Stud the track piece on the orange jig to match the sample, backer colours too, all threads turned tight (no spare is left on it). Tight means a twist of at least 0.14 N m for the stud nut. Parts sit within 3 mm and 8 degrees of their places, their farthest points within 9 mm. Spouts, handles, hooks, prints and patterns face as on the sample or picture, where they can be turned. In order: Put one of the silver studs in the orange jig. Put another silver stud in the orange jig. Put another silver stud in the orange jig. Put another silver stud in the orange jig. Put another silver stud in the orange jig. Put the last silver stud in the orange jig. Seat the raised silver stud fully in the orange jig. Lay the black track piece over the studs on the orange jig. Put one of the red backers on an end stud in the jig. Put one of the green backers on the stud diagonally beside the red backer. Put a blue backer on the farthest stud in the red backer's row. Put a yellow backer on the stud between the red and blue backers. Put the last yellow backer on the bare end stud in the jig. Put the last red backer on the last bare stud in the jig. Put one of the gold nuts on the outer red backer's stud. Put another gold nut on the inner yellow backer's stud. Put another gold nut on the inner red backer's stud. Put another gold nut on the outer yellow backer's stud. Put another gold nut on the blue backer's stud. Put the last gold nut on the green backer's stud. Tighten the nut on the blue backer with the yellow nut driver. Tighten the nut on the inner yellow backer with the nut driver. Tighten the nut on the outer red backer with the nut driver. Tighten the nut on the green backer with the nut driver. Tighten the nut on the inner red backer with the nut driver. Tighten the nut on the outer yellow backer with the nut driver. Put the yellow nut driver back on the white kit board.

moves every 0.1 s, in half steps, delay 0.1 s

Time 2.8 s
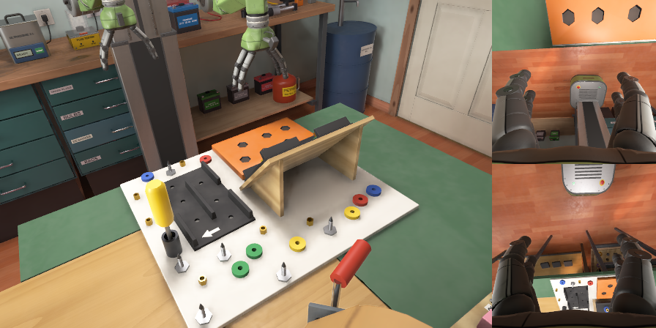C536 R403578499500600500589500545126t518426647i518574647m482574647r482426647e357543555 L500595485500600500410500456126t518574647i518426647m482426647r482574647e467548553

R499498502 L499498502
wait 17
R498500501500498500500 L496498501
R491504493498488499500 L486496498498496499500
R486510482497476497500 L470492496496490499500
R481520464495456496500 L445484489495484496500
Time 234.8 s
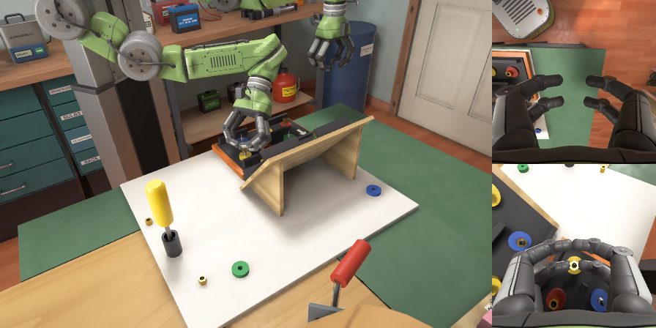C536 R484616422467574442413500549000t518492630i518505630m482513631r482487631e429561448 L552593489500600500586500551030t518523631i518477631m482478630r482523631e481541519

hold
R496504501500500500500m500496498
hold
hold
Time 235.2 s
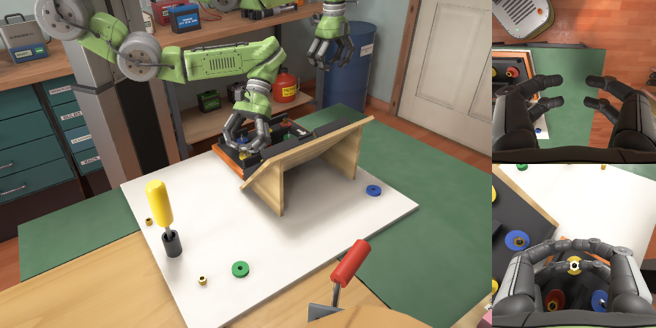C536 R484617422468575442413501549000t518492630i518505630m482513631r482488630e429561448 L552593489500600500586500551030t518523631i518477631m482478630r482523631e481541519

hold
R497500500t500500499i500499499m500497498r500502499
R497498500t500495500i500507500m500501499r500498500
R498498501500500500500t500489502i500514501m500506500r500494501
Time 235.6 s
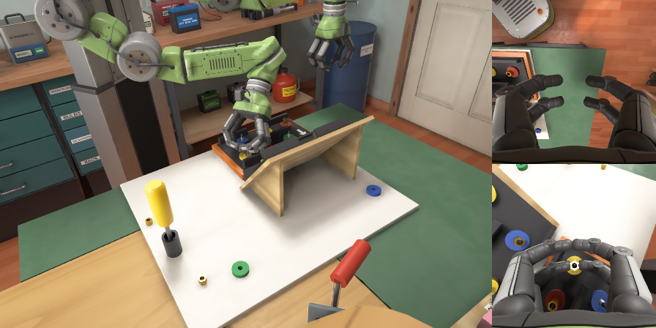C536 R484617422468575442413501549000t518491630i518505630m482513631r482488630e428561448 L552593489500600500586500551030t518523631i518477631m482478630r482523631e481541519

R498496501t500488501i500516501m500507500r500492500
Rm500506500r500493500
R497494500t500497499r500496500
R497484500i500501500
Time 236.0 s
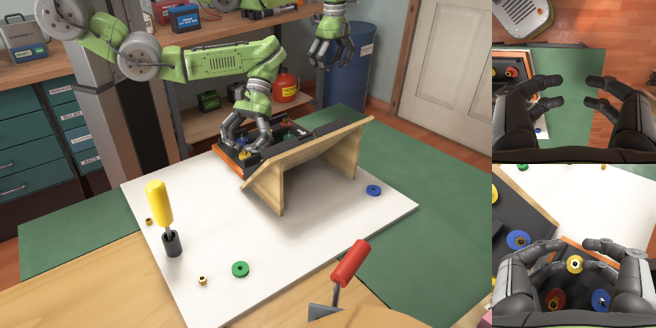C536 R484616422468575442413501549025t518479631i518520631m482520631r482480630e428561448 L552593489500600500586500551030t518523631i518477631m482478630r482523631e481541519

R496472498
R494464492504498499500
R489464483509496495500
R478484461521494491500
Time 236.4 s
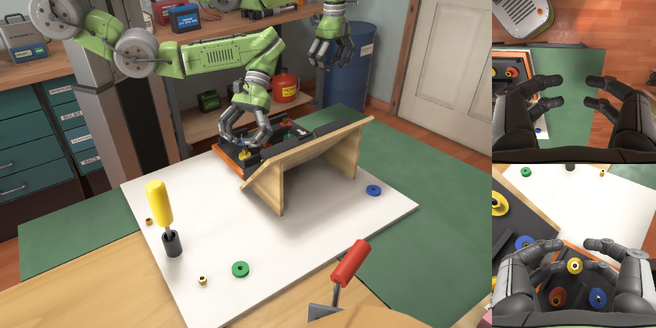C536 R484610421469576443412501548026t518479630i518521631m482521631r482479630e427559448 L552593490500600500586500551030t518523631i518477631m482478630r482523631e481541519

R466508440531490484500
R455522421542488481500
R448528413545486479500
R447530411546486477500
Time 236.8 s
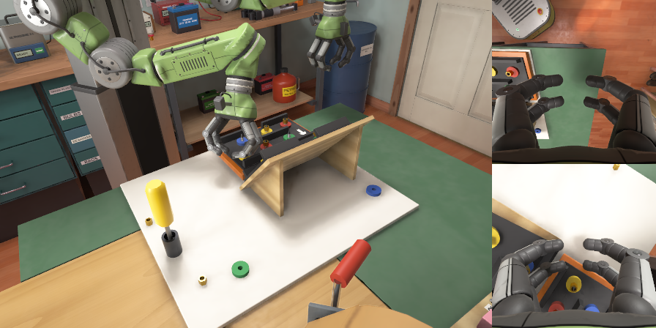C536 R477613408482591462409499542025t518479630i518520631m482521631r482479630e414563444 L552593489500600500586500551030t518523631i518477631m482478630r482523631e481541519

R444532417547486479500
R432534431547488482500
R418536448544488484500
R407528466538488486500
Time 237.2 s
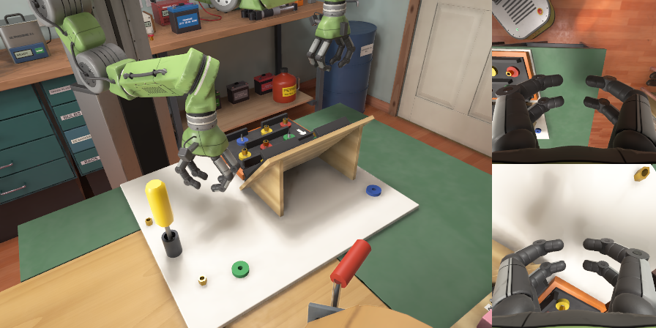C536 R465620393498600495405500533025t518479630i518520631m482521631r482479630e406565444 L552593489500600500586500551030t518523631i518477631m482478630r482523631e481541519

R400516474531486490500
R400500474522484495500
R408490470514482498500
R424492472510482500500
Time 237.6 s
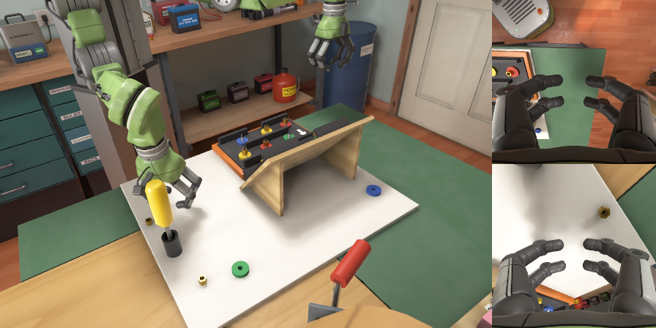C536 R445623387505599516403501522025t518479630i518520631m482521631r482479631e405564445 L552593489500600500586500551030t518523631i518477631m482478630r482523631e481541519

R441500476506486501500
R466510484503492503500
R486518493
R496514498
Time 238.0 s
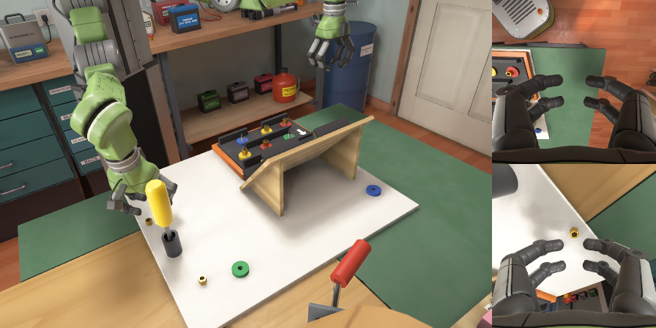C536 R435624383503598521401500514025t518479630i518520631m482521631r482479631e406562442 L552593489500600500586500551030t518523631i518477631m482478630r482523631e481541519

R497506503
hold
hold
hold
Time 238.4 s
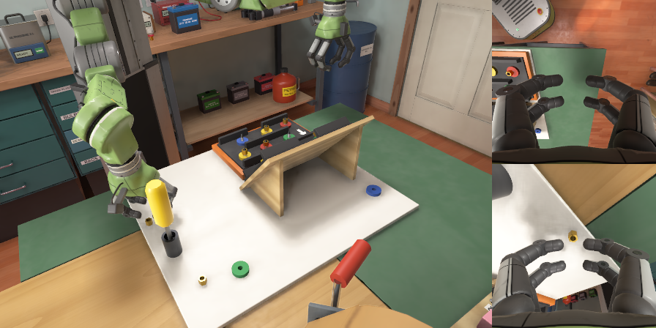C536 R434625383503598521401500514025t518479630i518520631m482521631r482479631e406562442 L552593489500600500586500551030t518523631i518477631m482478630r482523631e481541519

hold
R497500500500494500500
R497502500500488500500
R497504500500482500500
R496504501500480500500
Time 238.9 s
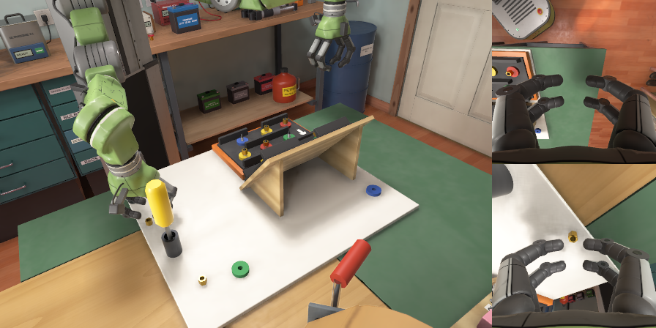C536 R434625383502598521401499510025t518479630i518520631m482521631r482479631e406562442 L552593489500600500586500551030t518523631i518477631m482478630r482523631e481541519

R496504501499482498500
R497502500499486498500
hold
R498500501500498500500
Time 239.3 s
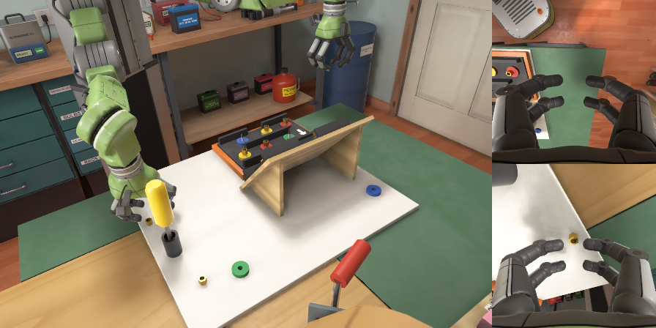C536 R433626382499598521400500497025t518479630i518520631m482521631r482479631e406562442 L552593489500600500586500551030t518523631i518477631m482478630r482523631e481541519

hold
hold
R498504501t500504500i500497500m500497500r500503500
R498512501t500506500i500495500m500495500r500505500
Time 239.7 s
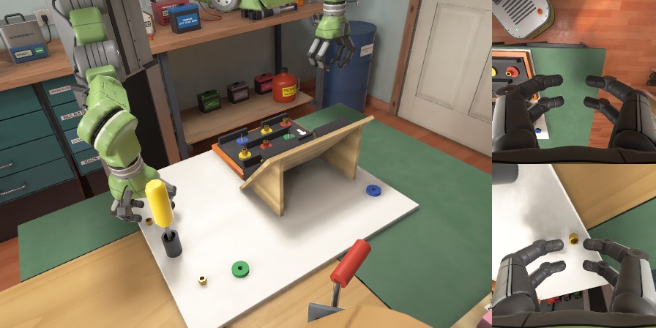C536 R433627382499598521400500496025t518479630i518520631m482521631r482479631e406562441 L552593489500600500586500551030t518523631i518477631m482478630r482523631e481541519

R498514501i500495500
R498510501t500503500i500495500m500495500r500505500
R498506501t500502500i500495500m500495500r500505500
Rt500502500i500495500m500495500r500505500
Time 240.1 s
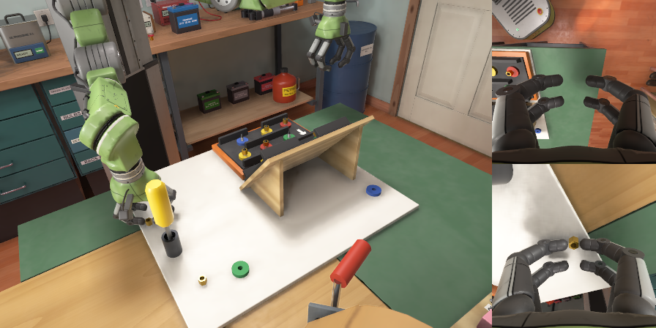C536 R433629382499598521400500496015t518485630i518515631m482516631r482484631e406563441 L552593489500600500586500551030t518523631i518477631m482478630r482523631e481541519

Rt500503500i500495500m500495500r500505500
Rt500499500i500499500m500495500r500505500
Rm500495500r500505500
Rm500495500r500505500
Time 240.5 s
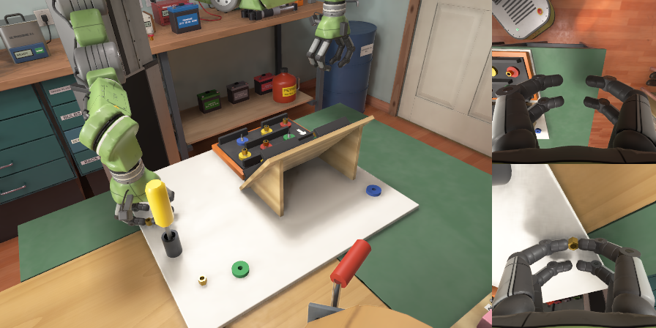C536 R433629382499598520400500496011t518486631i518513631m482510631r482490631e406563441 L552593489500600500586500551030t518523631i518477631m482478630r482523631e481541519

R498496501t500501500i500499500m500499500r500501500
R498490501t500503499i500495498m500497498r500503498
R498484501t500506498i500492496m500495496r500505496
R498480501t500504498i500494497m500496497r500504497
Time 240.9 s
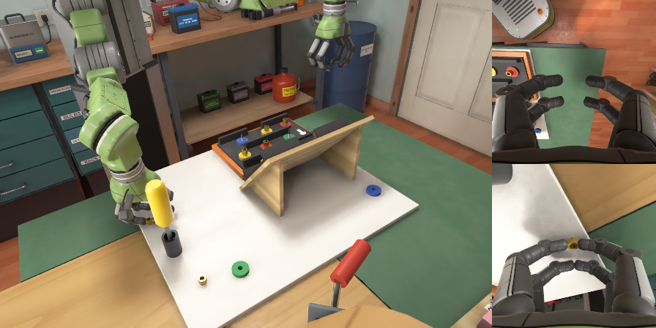C536 R433628382499598520400500496011t518486631i518512631m482507631r482493631e406563441 L552593489500600500586500551030t518523631i518477631m482478630r482523631e481541519

R498486501t500502499i500497499m500498499r500502499
Rm500499499r500501499
hold
Ri500497498
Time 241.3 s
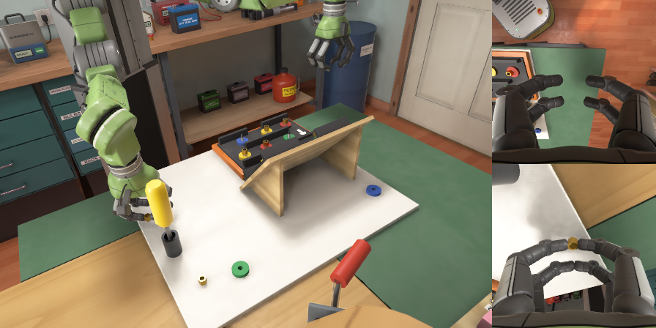C536 R433626382499598520400500496009t518486630i518512631m482506630r482494630e406562442 L552593489500600500586500551030t518523631i518477631m482478630r482523631e481541519

R500496503
R502486506
R509478511
R530484527500502500500
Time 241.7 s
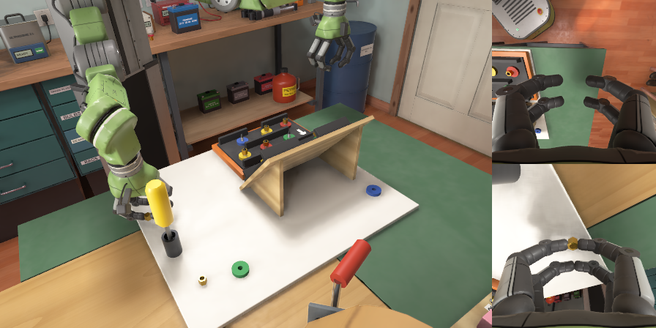C536 R434625383499598521400500496010t518486630i518512630m482507629r482493629e406561442 L552593489500600500586500551030t518523631i518477631m482478630r482523631e481541519

R554494546500504500500
R571500558500504500500
R582498562i500496498m500498499r500502499
R588490562t500503498m500497498r500503498
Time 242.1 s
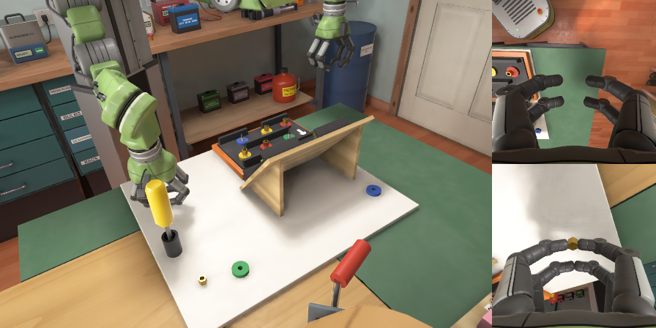C536 R444623391499598520400499498010t518486630i518512630m482507629r482493629e405562445 L552593489500600500586500551030t518523631i518477631m482478630r482523631e481541519

R588484565t500504498i500495497m500496498r500504498
R582480570502498499500i500494497
R575478575i500493496m500495497r500505497
R569476583t500505497i500492496m500494497r500506497
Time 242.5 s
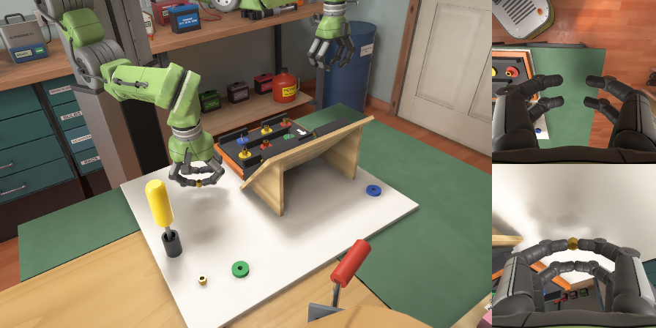C536 R462621404498598520400499498009t518487630i518512630m482506629r482494629e406563444 L552593489500600500586500551030t518523631i518477631m482478630r482523631e481541519

R560478588
R551478596t500506497i500491496m500493497r500507497
R545476598
R539474600
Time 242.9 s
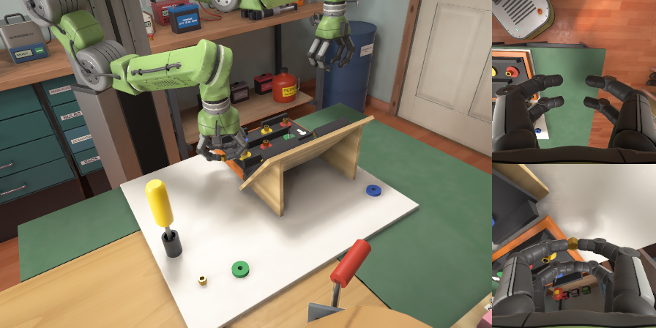C536 R475616423498598520400499497008t518487630i518511630m482506629r482494629e407564444 L552593489500600500586500551030t518523631i518477631m482478630r482523631e481541519

R535474598503502497500
R529482588
R523492572502502499500
R513506544
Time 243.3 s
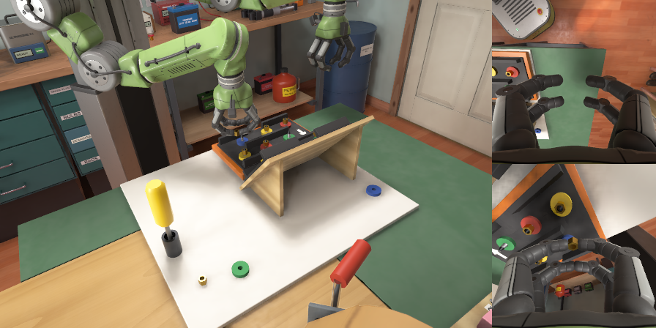C536 R483612443499598520400500498008t518487630i518511630m482506630r482494630e408564444 L552593489500600500586500551030t518523631i518477631m482478630r482523631e481541519

R504516520
R501514507t500505498i500492496m500494497r500506497
Rt500503499i500495498m500497498r500503498
Ri500496498m500498499r500502499
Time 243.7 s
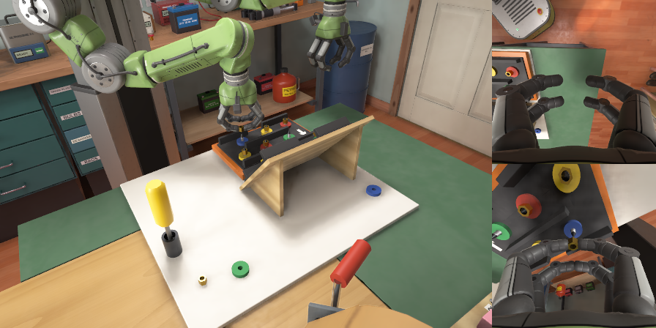C536 R485614449499598520400500499008t518487630i518511630m482506630r482494630e409566445 L552593489500600500586500551030t518523631i518477631m482478630r482523631e481541519

R497500500t500503499
hold
hold
R497508500
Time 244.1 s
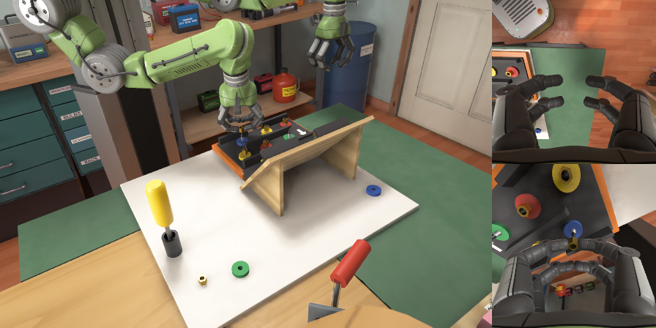C536 R485614449500598521400500499009t518487631i518512631m482506630r482494630e409566445 L552593489500600500586500551030t518523631i518477631m482478630r482523631e481541519

R497516500
R497518500
R497518500
R499516498
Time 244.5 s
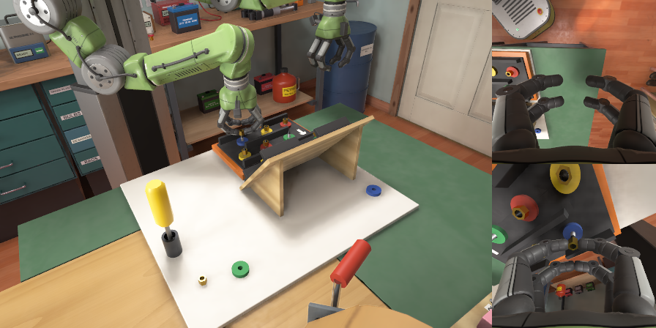C536 R484617449499598521400500499009t518487631i518512631m482506630r482494630e409566445 L552593489500600500586500551030t518523631i518477631m482478630r482523631e481541519

R497516500
hold
R498502501
hold
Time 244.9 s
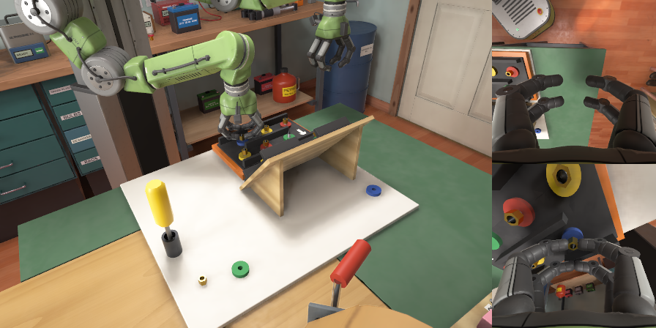C536 R484620449500598521400500499009t518487631i518512631m482506630r482494630e408567445 L552593489500600500586500551030t518523631i518477631m482478630r482523631e481541519

hold
Rt500502499i500496499m500498499r500502499
R498496501t500501500i500499500m500499500r500501500
Rt500499500i500501500m500501500r500499500
Rt500499500m500501500r500499500
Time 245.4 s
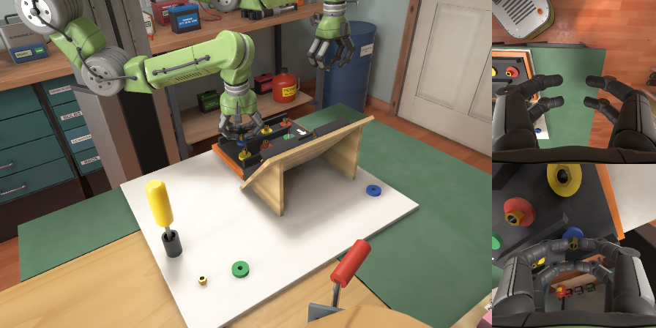C536 R485620449500598521400500499010t518486631i518512632m482507630r482493630e409567445 L552593489500600500586500551030t518523631i518477631m482478630r482523631e481541519

Rt500498499i500502499m500502499r500498499
R497494500t500497500i500502500m500503500r500497500
R497480500t500495499i500506499m500508500r500492500
R499468498t500494500i500507500m500512501r500488501
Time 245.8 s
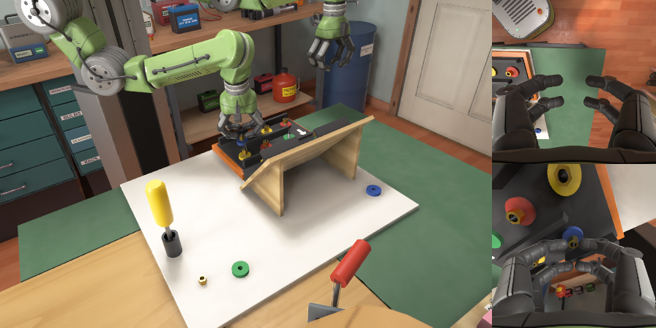C536 R484619449500598521400500499015t518484631i518515631m482509630r482491630e409567445 L552593489500600500586500551030t518523631i518477631m482478630r482523631e481541519

R497460487t500496500i500505500
R494458471497502500500t500499500
R485472442493504501500
R481488414488504502500
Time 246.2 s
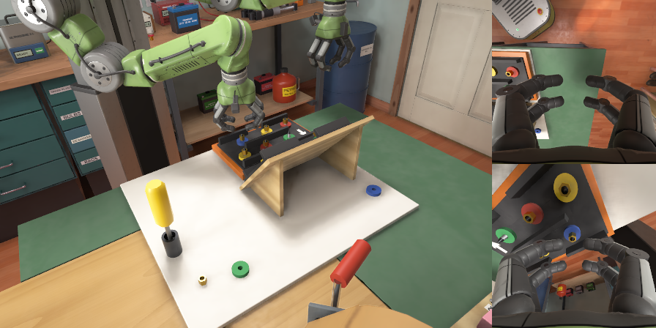C536 R484611444500598519400500500025t518479631i518520631m482520631r482480631e409565445 L552593489500600500586500551030t518523631i518477631m482478630r482523631e481541519

R478498399486506502500
R477502391484506500500
R478504389484506500500
R479504390486506502500
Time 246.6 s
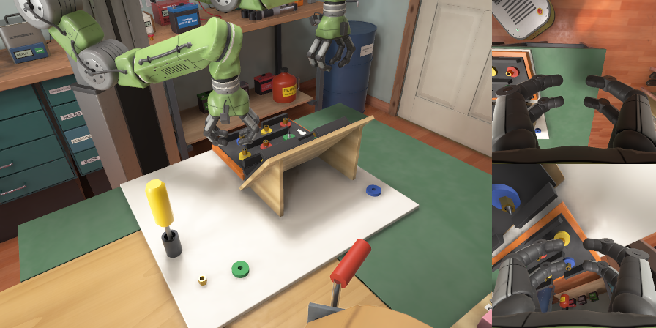C536 R480611422501599510400500504025t518480630i518520631m482520631r482480631e409563444 L552593489500600500586500551030t518523631i518477631m482478630r482523631e481541519

R479504390486506502500
R480504389484504500500
R480504389483504501500
R483504389484506503500
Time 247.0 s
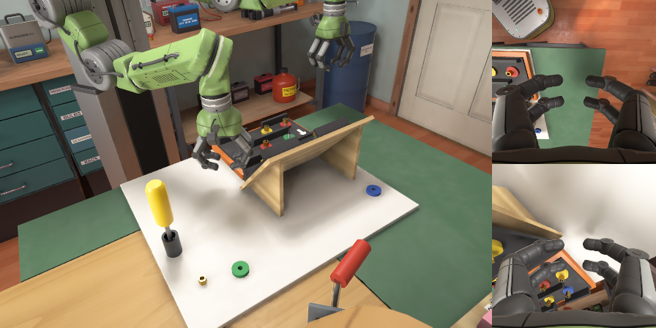C536 R476612399500600501400500508025t518480630i518520631m482520631r482480631e411562441 L552593489500600500586500551030t518523631i518477631m482478630r482523631e481541519

R488506388484506503500
R492508387483506501500
R499510389483506501500
R504512390484506500500
